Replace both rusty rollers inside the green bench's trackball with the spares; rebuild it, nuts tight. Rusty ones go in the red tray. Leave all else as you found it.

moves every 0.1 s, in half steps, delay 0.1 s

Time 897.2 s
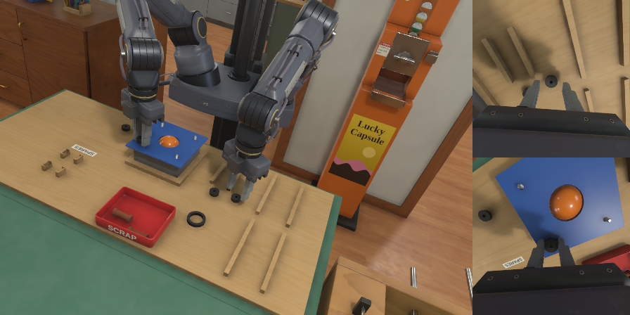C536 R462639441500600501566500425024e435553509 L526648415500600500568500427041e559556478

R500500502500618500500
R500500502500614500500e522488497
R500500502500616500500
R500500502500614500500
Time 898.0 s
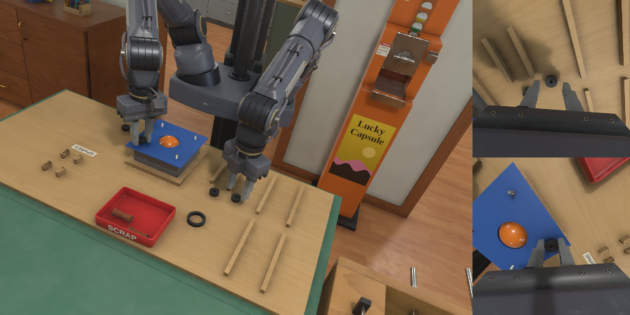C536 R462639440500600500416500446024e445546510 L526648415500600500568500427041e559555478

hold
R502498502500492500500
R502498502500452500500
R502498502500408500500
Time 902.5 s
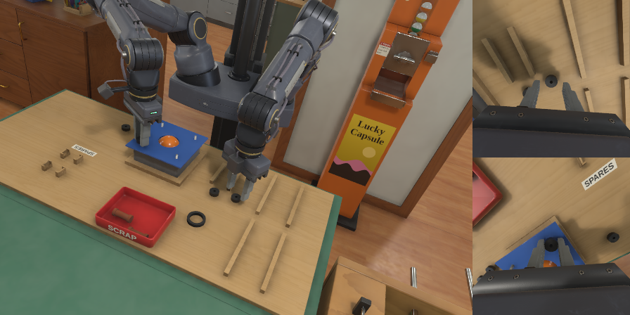C536 R462638441500600500448500585023e423569508 L526648415500600500568500427041e559555478

R500500502500616500500
R500500502500616500500e512484499
R500500502500614500500
R500500502500614500500
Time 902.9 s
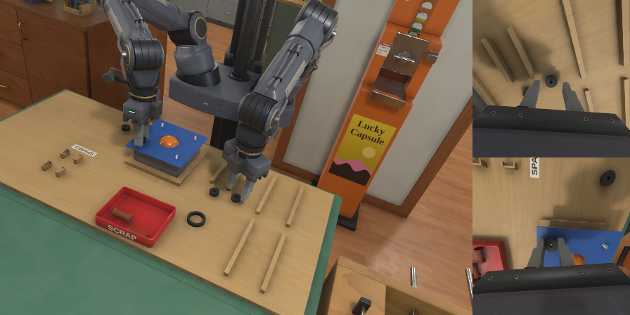C536 R462639441500600500533500594023e425564508 L526648415500600500568500427041e559555478

R500500502500614500500e514484499
R502500502500614500500
R502500502500616500500
R502500502500614500500e514486499
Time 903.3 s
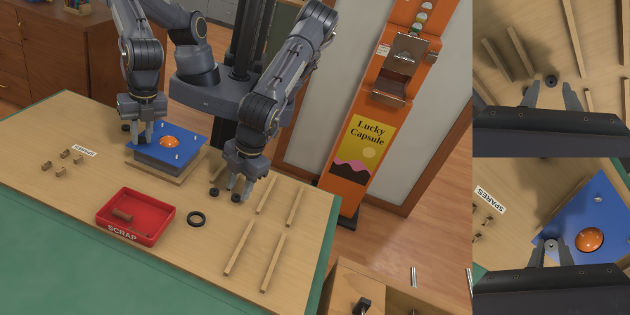C536 R462639440500600500594500535023e428560509 L526648415500600500568500427041e559555478

R502500502500614500500
R502500502500614500500
R502500502500616500500e518486499
R502500502500614500500
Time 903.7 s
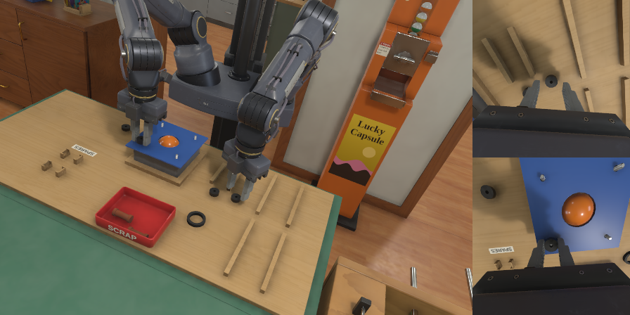C536 R462639440500600500587500451023e432555509 L526648415500600500568500427041e559555478

R502500502500616500500
R502500502500614500500
R502500502500614500500e520488499
R502500502500614500500
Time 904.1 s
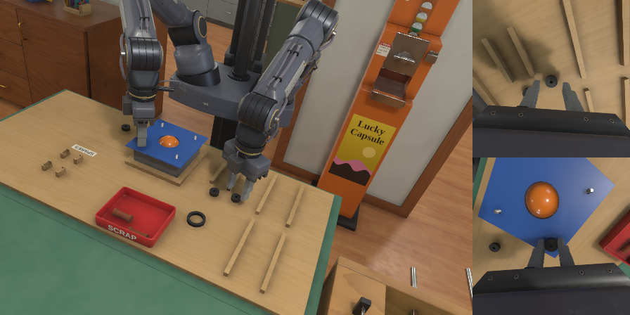C536 R462639441500600500519500402023e437551509 L526648415500600500568500427041e559555478

R502500502500616500500
R502500502500616500500e522486497
R502500502500614500500
R502500502500606500510
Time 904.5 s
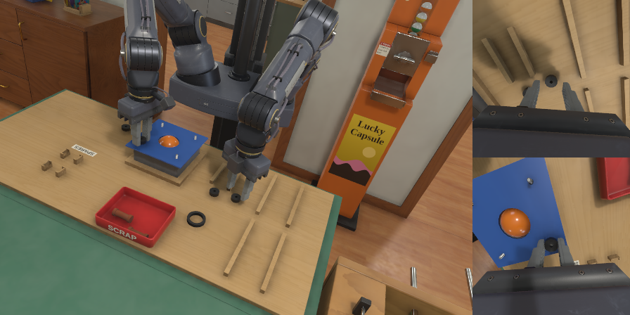C536 R462639441500600500436500423023e442548509 L526648415500600500568500427041e559555478

R502500502500566500500
R502500502500524500500
hold
hold
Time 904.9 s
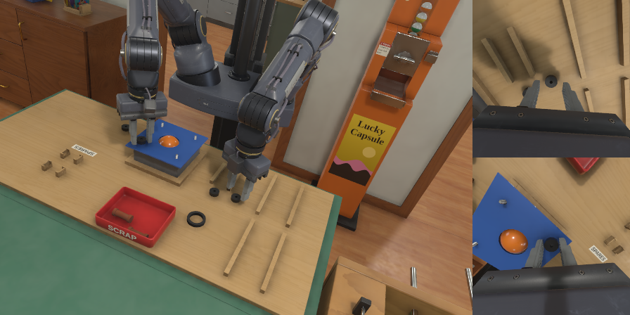C536 R462639441500600500410501456033e446545509 L526649415500600500568500427041e559555478

hold
R500498502498492502500
R500498502498450502500e484512497
R502498502500408500500
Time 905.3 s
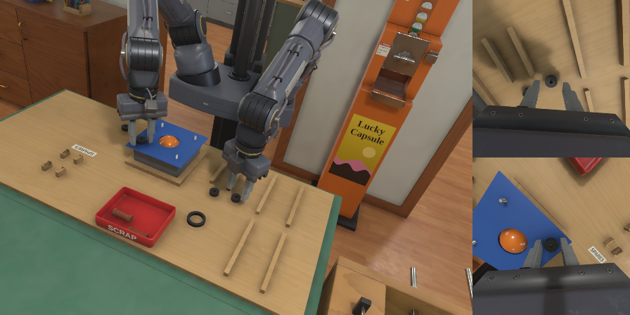C536 R462639441500600500414500449033e446545510 L526648415500600500568500427041e559555478

R500498502500388500500
R500498502500386500500
R502498502500384500500e474524495
R500498502500384500500
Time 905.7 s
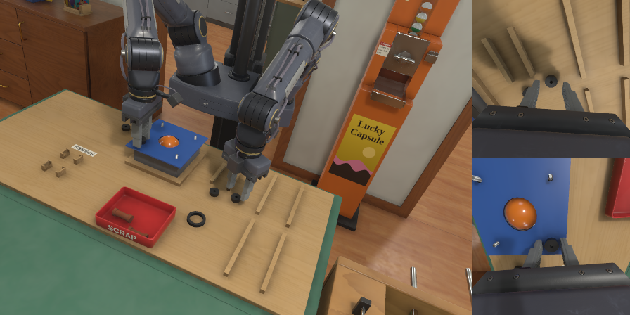C536 R462639441500600500480500402033e440548510 L526648415500600500568500427041e559555478

R500498502500384500500
R502500502500386500500
R502500502500386500500e476526493
R500498502500384500500
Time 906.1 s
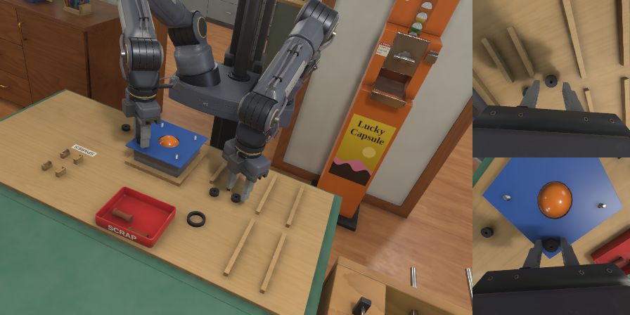C536 R462639441500600500562500422033e435552510 L526648415500600500568500427041e559555478

R500498502500384502500
R500500502500384502500e482524493
R502498502500386500500
R500498502500384500500
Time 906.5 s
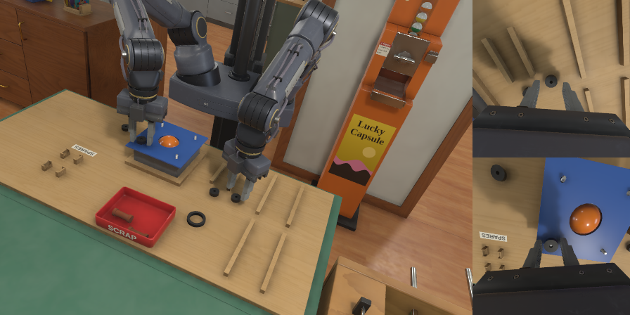C536 R462639441500600500600500499033e431557509 L526648415500600500568500427041e559555478

R502498502500386500500e484526495
R502500502500384500500
R500500502500384500500
R500498502500386500500e488524493
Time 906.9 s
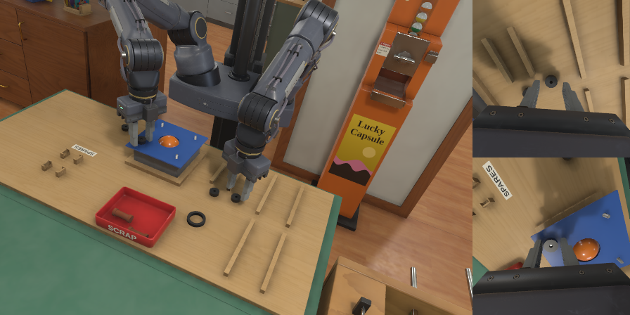C536 R462639441500600500565500576033e427562509 L526649415500600500568500427041e559555478

R502498502500384500500
R502500500498384500500e488526493
R500498500498386500500
R500498502500386502500
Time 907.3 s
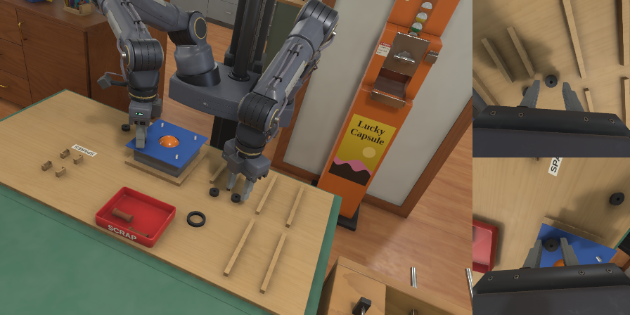C536 R462639440501600500483500599033e424566508 L526648415500600500568500427041e559555478

R502498504500384502500e492524494
R502498502500384500500
R500500502500384500500
R502498502500384500500e492524496
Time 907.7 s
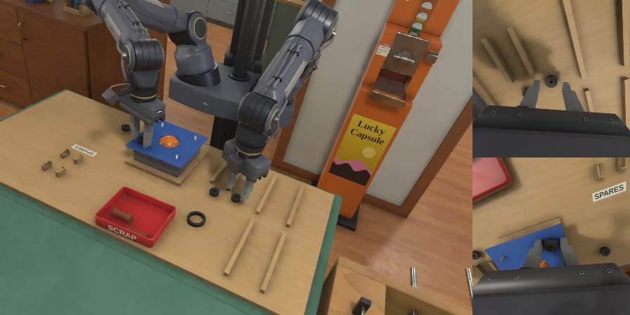C536 R462639441500600500414500550033e422571508 L526648415500600500568500427041e559555478

R502498502500384500500
R502500502500394500467
R500498502500436500500
R502498502500478500500
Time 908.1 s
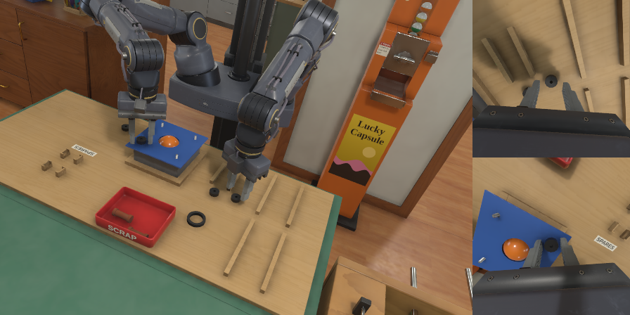C536 R462639441500600500404500472033e421574507 L526648415500600500568500427041e559555478

hold
hold
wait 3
R502500502500548500500e500504498
R502500502500596500500
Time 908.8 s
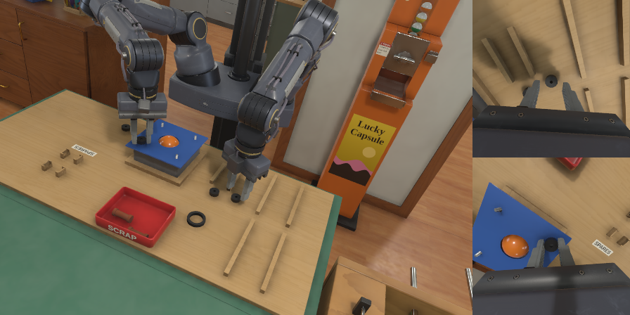C536 R462639441500600500405500469024e420575507 L526648415500600500568500427041e559555478

R502500502500612500500
R502500502500616500500e508484500
R502500502500616500500
R502500502500616500500
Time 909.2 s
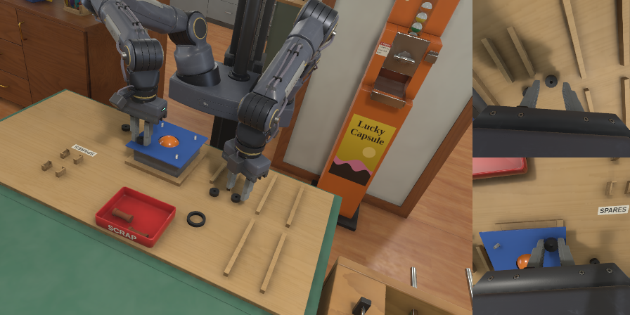C536 R462639441500600500411500545024e422572507 L526648415500600500568500427041e559555478

R502500502500614500500e510484501
R502500502500614500500
R502500502500616500500e510486499
R500500502500618500500
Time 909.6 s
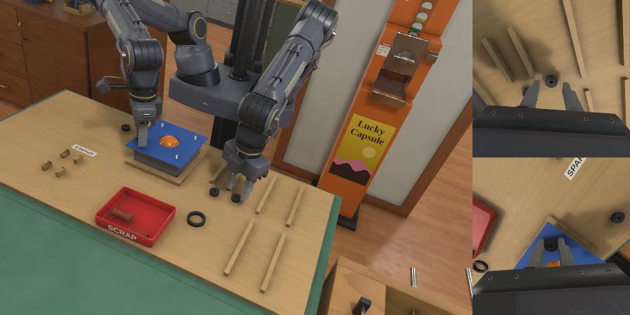C536 R462639441500600500477500597024e424567508 L526649415500600500568500427041e559555478

R500500502500614500500
R502500502500614500500e514486499
R502500502500614500500
R502500502500614500500
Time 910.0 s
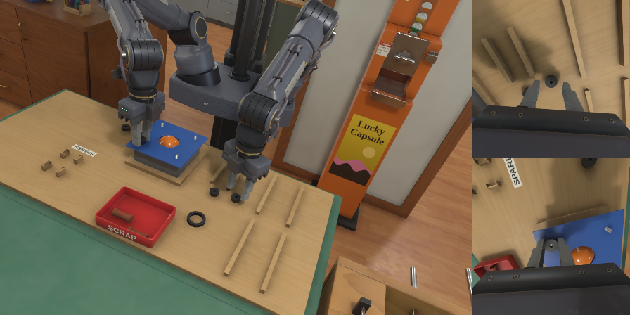C536 R462639441500600500561500579024e426563509 L526649415500600500568500427041e559555478

R502500502500616500500e516484497
R502500502500616500500
R502500502500614500500
R502500502500616500500e518486497
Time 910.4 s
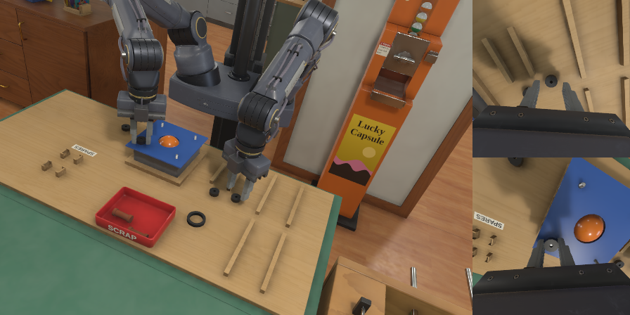C536 R462639441500600500600500504024e430558509 L526648415500600500568500427041e559555478

R502500502500614500500
R502500502500614500500
R502500502500616500500
R502500502500616500500e518488499
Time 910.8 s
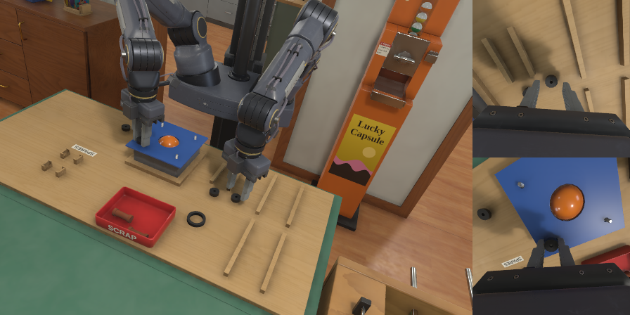C536 R462639441500600500567500426024e434553509 L526648415500600500568500427041e559555478

R502500502500616500500
R502500502500616500500
R502500502500616500500
R502500502500614500500e520488497
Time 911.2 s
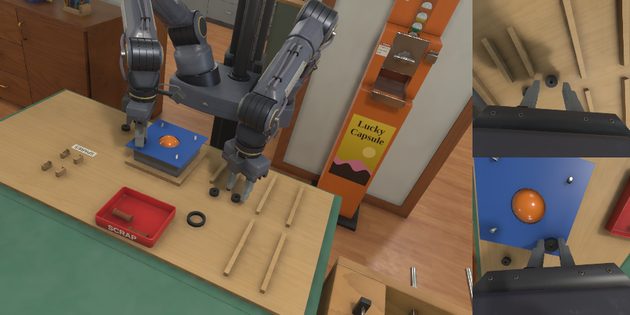C536 R462639441500600500485500401024e439550509 L526648415500600500568500427041e559555478

R502500502500614500500
R502500502498608500510
R502500502498568500509
R502500502500522500500
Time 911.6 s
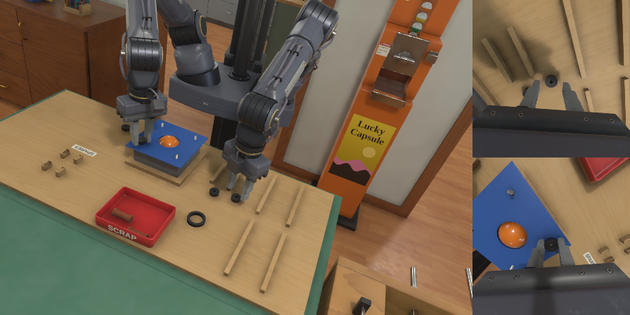C536 R462639441500600500415500447024e445546510 L526648415500600500568500427041e559555478

hold
R500498502500492500500
R500498502500454500500e484512497
R500498502500418500500
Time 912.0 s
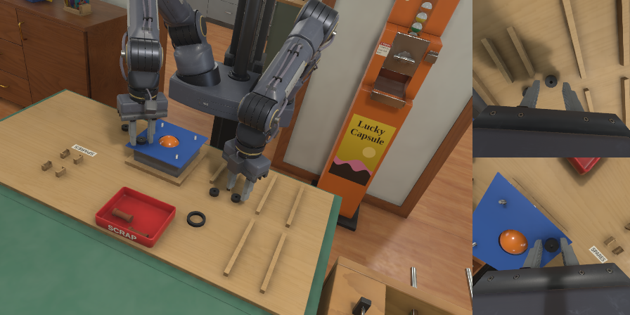C536 R462639441500600500412500453033e445546509 L526648415500600500568500427041e559555478

R500498502500400500500
R500498502500396500500
R500498502500396500500e476520497
R500498502500396500500
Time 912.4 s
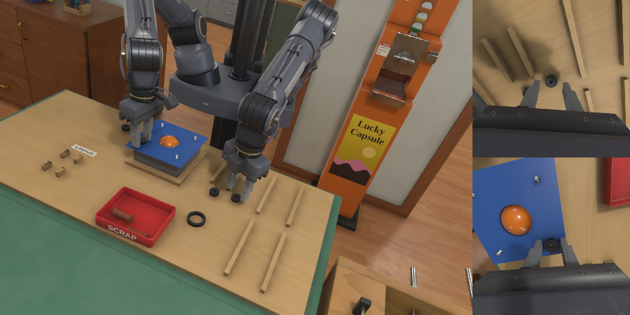C536 R462639441500600500462500408033e441548509 L526648415500600500568500427041e559555478

R502498500500398500500
R502498502500406500467e480520497
R500498502500438500500
hold
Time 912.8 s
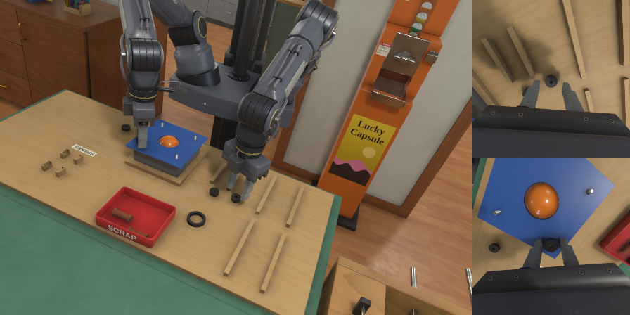C536 R462639441500600500536500407033e436552509 L526648415500600500568500427041e559555478

R502498502
hold
hold
R502500502500542500500
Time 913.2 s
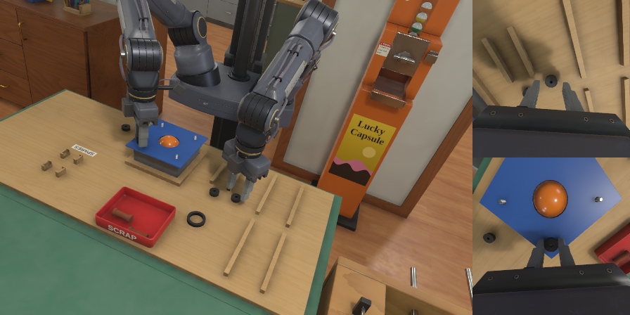C536 R462639441500600500545500411024e435553509 L526648415500600500568500427041e559555478

R502500502500586500500
R502500502500602500500
R502500502500600500500e518490497
R502500502500602500500
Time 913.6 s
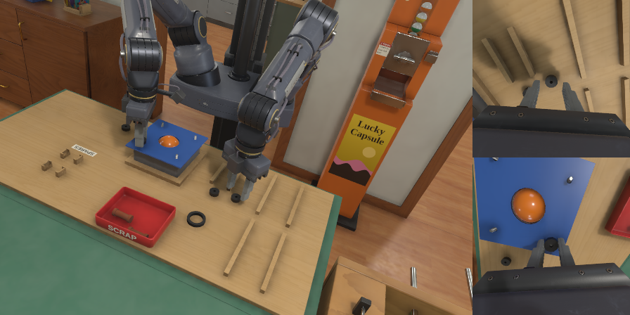C536 R462639441500600500486500401024e439550509 L526648415500600500568500427041e559555478

R502500502500602500500
R502500502500604500500e520490497
R502500500500598500500
R502500500500564500500
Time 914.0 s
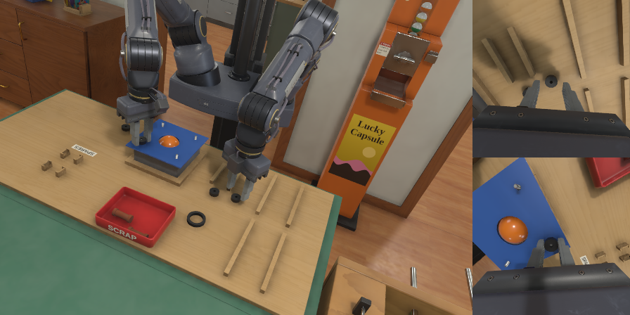C536 R462639441500600500422500437024e443547510 L526648415500600500568500427041e559555478

hold
hold
hold
R500500502500504500515 L502508502
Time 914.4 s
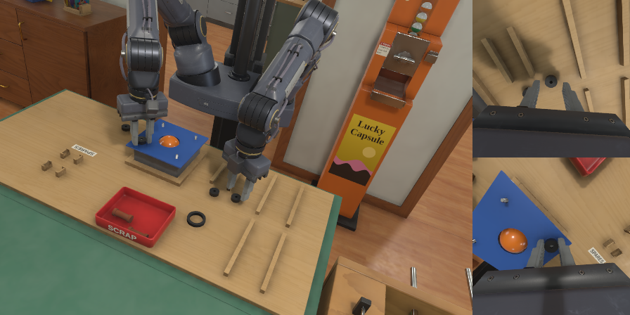C536 R462639440500600500413500451025e445546509 L526648415500600500568500427041e559555478

L502518504
L502522504
L502520502
L502516502
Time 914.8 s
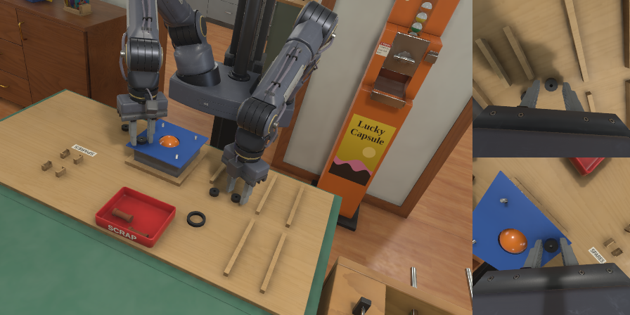C536 R462639441500600500412500453039e445546509 L527652415500600500568500427041e559557477

R500494502 L500508502500500500460
R500480502 L500504502
R500468504498494500500
R497466512498476500500 L502498502
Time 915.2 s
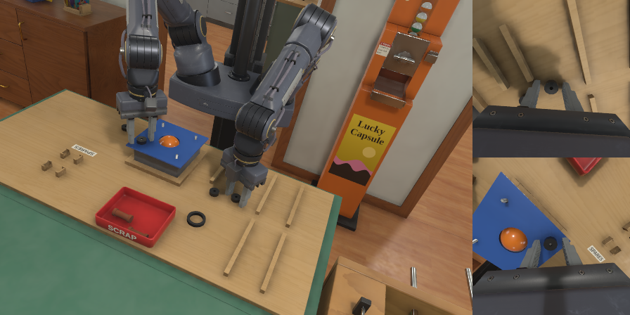C536 R462637441500600500412500453040e445546510 L526655415500600500568500427033e559558476

R491470522500456500500
R484482533502432502500e471494525
R480492541500412500500
R478498547500402500500
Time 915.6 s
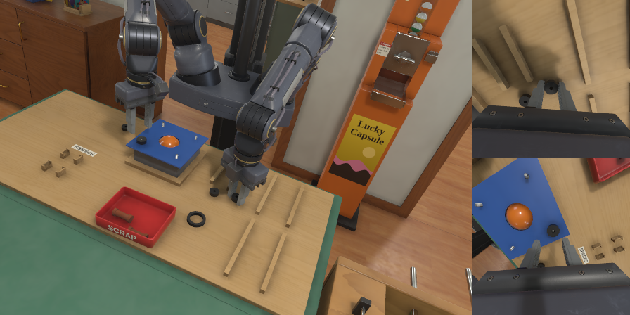C536 R459632446500600500438500421040e441543515 L527654415500600500568500427025e559558476

R478500547500400500500 L500496502
R480498545500400500500 L502478502
R480498545500404500500e466502534 L500456504498494500500
R480500545500404500500e466504534 L493436512498476500500
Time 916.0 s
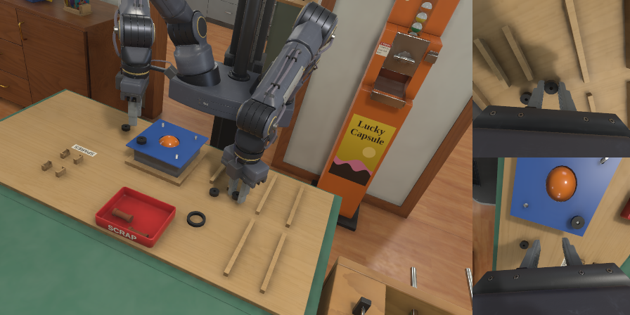C536 R454632455500600500508500400040e434541524 L527651415500600500568500427025e559557477

R478502547500400500500e468502534 L487424521500456500500
R480504545500400500500 L478430533502432500500
R478510545500402502503 L474446541502414500500
R478518545500404502500 L472462543500406500500
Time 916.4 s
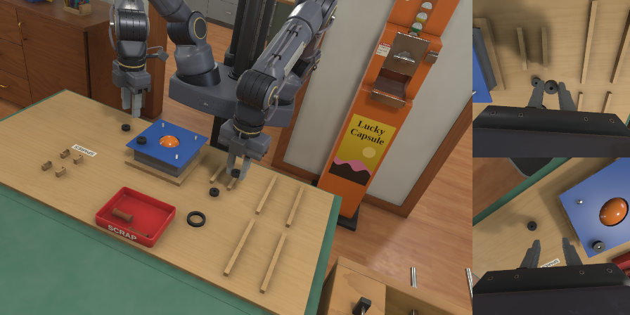C536 R449633465500600499575499434040e427540532 L523637421500600500592500461025e557548484

R480528543502406500500e471512523 L472474543500404500500
R484542537502416500500e467522510 L470482545500402500500
R487556529500432500500 L470488545500400500500
R493554518500462500500 L472492545500402500500
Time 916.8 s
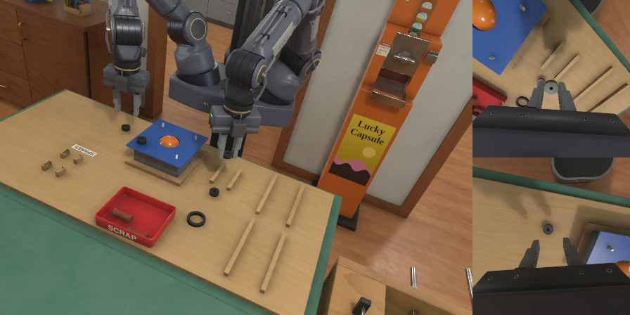C536 R445641474500600500600500494043e421542538 L516631430500600500594500533025e551541493

R499542510500486500500 L472496545500402500500
R502522504500496500500 L472498543500402500500
L472498545500400500500
L472498545500402500500
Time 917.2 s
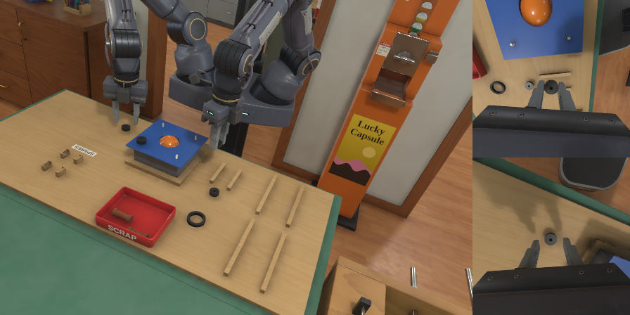C536 R444649475500600500600500506043e418546536 L509631439500600500547500588025e542538501

L472500545500400500500
L472500543500402500500
L472502545500402500500
L472502543500404500500
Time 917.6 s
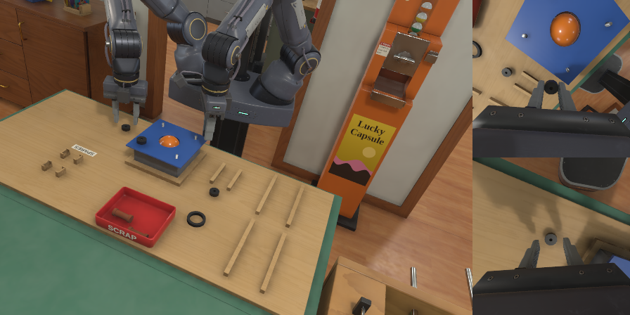C536 R444648475500600500600500506043e418546536 L502631449500600500473500596025e534537511

L474502541500408500500
L482504531500432500500e466510536
L491506520500458500500e471512527
L496502510500478500500e481510515
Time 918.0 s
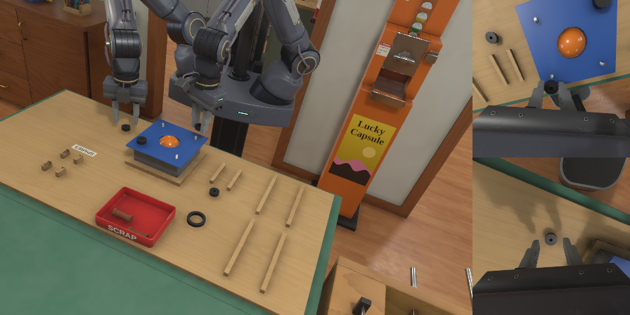C536 R444649476500600500600500506043e418546536 L497632456500600500424500565025e525538520

L500500504e494504504
Le498502500
L502498502500500502500
R502500502 L502498502
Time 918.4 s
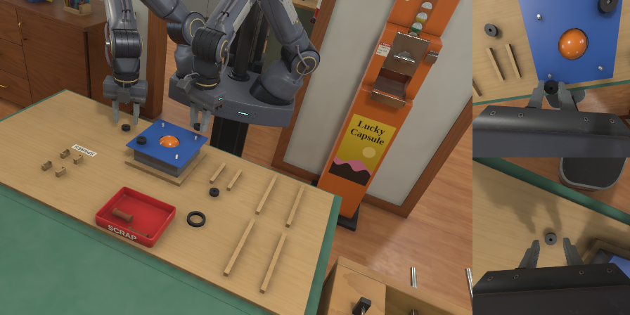C536 R444648475500600500600500506043e419546536 L497632457500600500420500560025e523539522

hold
hold
L500504496
L499508490
L499510490
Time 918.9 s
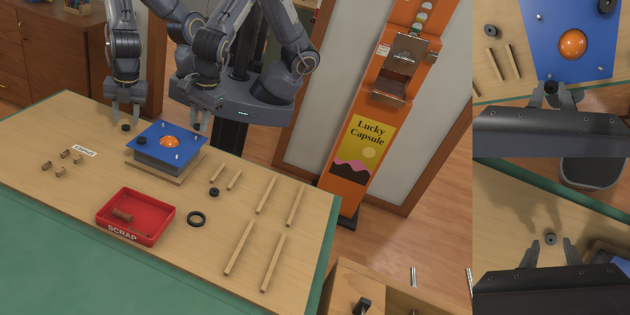C536 R444649476500600500600500506043e418546536 L496633457500600500420500560025e523539522

L498512492
L500512496
L502510500
L504510502
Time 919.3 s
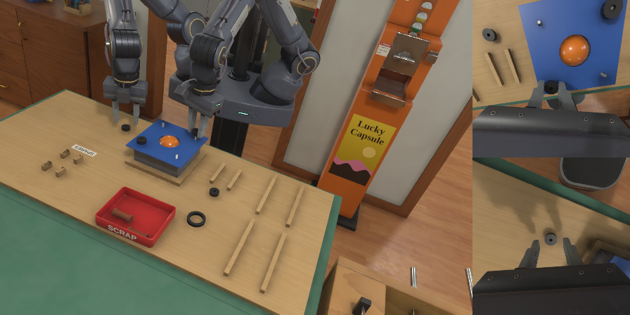C536 R444649475500600500600500506043e418546536 L496636455500600500420500560025e521541520

L504512502
hold
hold
L504502502
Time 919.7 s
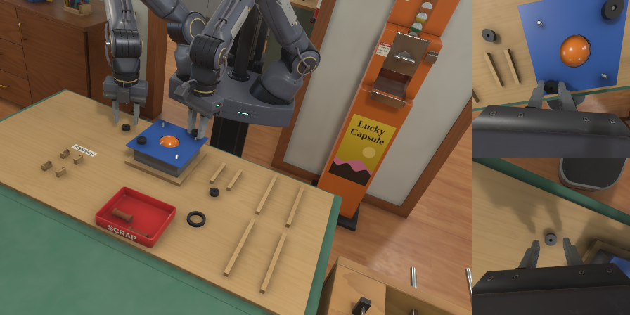C536 R444649476500600500600500506043e418546535 L495636454500600500420500560025e521542519

L504492502
L504490504
L504492504
hold
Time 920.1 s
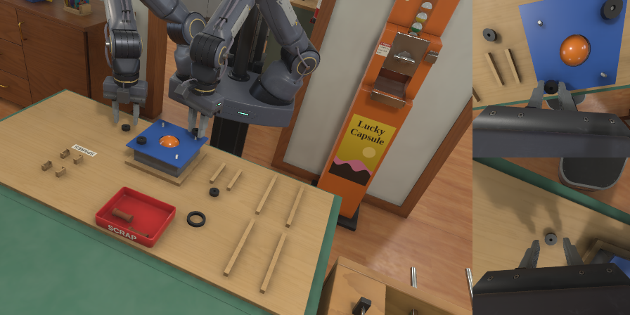C536 R444649475500600500600500506043e418546536 L496635455500600500420500560025e522541520

L502500502
L502504502
L502506502500506500500
L502506502500538500500
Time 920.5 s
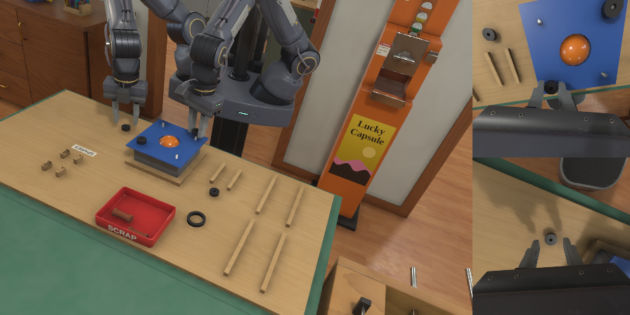C536 R444649475500600500600500506043e418546536 L496636455500600500421500561025e522541520

L502504502500564500500
L502504502500532500500
L502504502500480500500
L502504502500458500500
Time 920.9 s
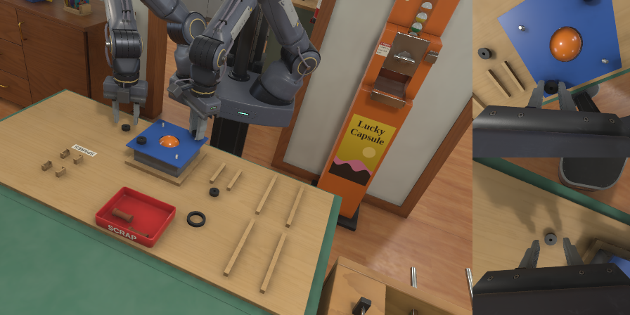C536 R444649475500600500600500506043e418546536 L496637455500600500437500578025e524540518

L502504502500456500500
L502502502500474500500
hold
hold
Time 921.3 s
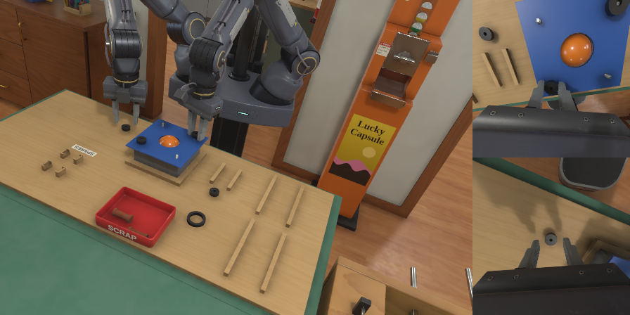C536 R444649476500600500600500506043e418546536 L496638455501600500420500560025e521542519

L502498500500548502500
L502500500500598502500
L502500500500616500500
L502500500500618500500
